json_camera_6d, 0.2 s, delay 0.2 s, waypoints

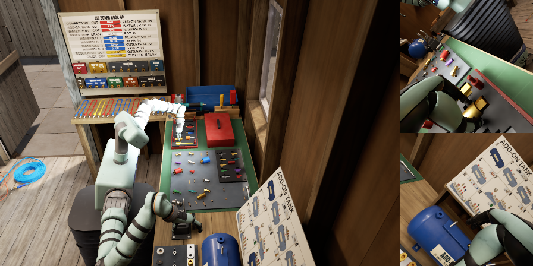R -51 371 1169, 2 80 60, 100 -5 3, 81, tips 13 -10 103, 18 89 104, 3 90 105. L -147 37 2156, 3 78 62, -2 -62 78, 14, tips 13 -19 104, 13 -55 106, 6 -37 52. Base. Camera 1359, -2 -80 -60
{"right": {"position": [-0.051, 0.371, 1.169], "rotation": [-0.055, -0.601, 0.798, 0.998, -0.050, 0.031], "gripper": 0.081, "thumb": [0.013, -0.010, 0.103], "index": [0.018, 0.089, 0.104], "middle": [0.003, 0.090, 0.105]}, "left": {"position": [-0.147, 0.037, 2.156], "rotation": [-0.999, 0.032, 0.003, -0.018, -0.620, 0.784], "gripper": 0.014, "thumb": [0.013, -0.019, 0.104], "index": [0.013, -0.055, 0.106], "middle": [0.006, -0.037, 0.052]}, "base": [0.000, 0.000, 0.000]}

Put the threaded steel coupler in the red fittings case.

{"right": {"position": [-0.051, 0.371, 1.170], "rotation": [-0.055, -0.600, 0.798, 0.998, -0.050, 0.031], "gripper": 0.081, "thumb": [0.013, -0.010, 0.103], "index": [0.018, 0.089, 0.104], "middle": [0.003, 0.090, 0.105]}, "left": {"position": [-0.147, 0.015, 2.124], "rotation": [-0.999, 0.034, 0.005, -0.017, -0.617, 0.787], "gripper": 0.032, "thumb": [0.013, -0.010, 0.104], "index": [0.013, -0.069, 0.105], "middle": [0.006, -0.037, 0.057]}, "base": [0.000, 0.000, 0.000]}
